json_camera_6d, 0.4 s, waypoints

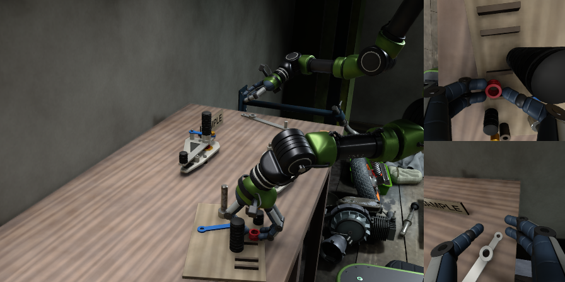R 145 -178 1643, -81 49 32, 12 -40 91, 36, tips 0 -27 145, 12 26 146, -12 26 146. L 97 218 931, 0 91 41, -96 -12 25, 22, tips 0 20 129, 12 -20 131, -12 -19 131. Base. Camera 596, 0 -91 -41
{"right": {"position": [0.145, -0.178, 1.643], "rotation": [-0.571, -0.777, -0.267, 0.119, -0.399, 0.909], "gripper": 0.036, "thumb": [0.000, -0.027, 0.145], "index": [0.012, 0.026, 0.146], "middle": [-0.012, 0.026, 0.146]}, "left": {"position": [0.097, 0.218, 0.931], "rotation": [-0.280, 0.395, -0.875, -0.960, -0.119, 0.253], "gripper": 0.022, "thumb": [0.000, 0.020, 0.129], "index": [0.012, -0.020, 0.131], "middle": [-0.012, -0.019, 0.131]}, "base": [0.000, 0.000, 0.000]}

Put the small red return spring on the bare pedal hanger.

{"right": {"position": [0.145, -0.178, 1.644], "rotation": [-0.570, -0.777, -0.266, 0.119, -0.399, 0.909], "gripper": 0.036, "thumb": [0.000, -0.026, 0.145], "index": [0.012, 0.026, 0.146], "middle": [-0.012, 0.026, 0.146]}, "left": {"position": [0.097, 0.218, 0.931], "rotation": [-0.280, 0.395, -0.875, -0.960, -0.119, 0.253], "gripper": 0.004, "thumb": [0.000, 0.017, 0.129], "index": [0.012, -0.016, 0.130], "middle": [-0.012, -0.014, 0.131]}, "base": [0.000, 0.000, 0.000]}
